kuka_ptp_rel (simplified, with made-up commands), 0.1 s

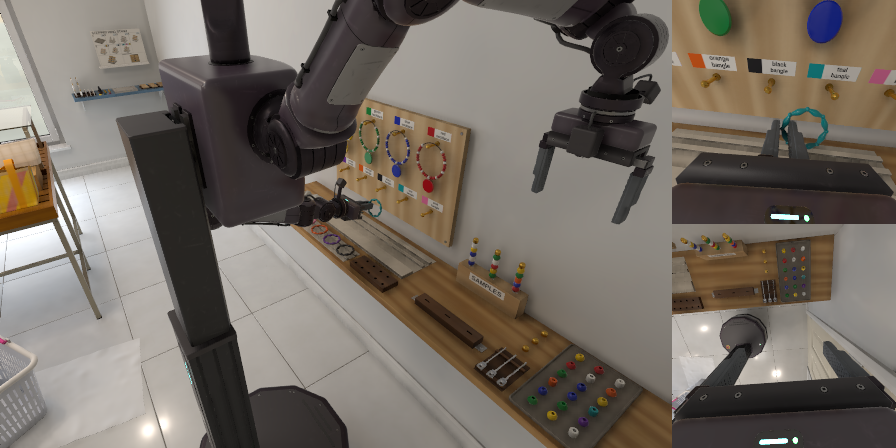R joints 3 139 -11 99 -74 47 100, 370 -506 522, 0 0 -100, 0 -100 0, 110. L joints -16 -2 -5 92 9 -1 -2, 552 210 145, 96 8 -26, 7 -100 -3, 11. Torso joints 880. Base. Camera -214 -731 793, 48 71 -51, 82 -57 -2

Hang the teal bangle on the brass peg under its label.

L: PTP_REL {A1 2.18, A2 -0.35, A3 -0.87, A4 -3.54, A5 -0.52, A6 4.84, A7 0.17}
L: GRIP(0.4)
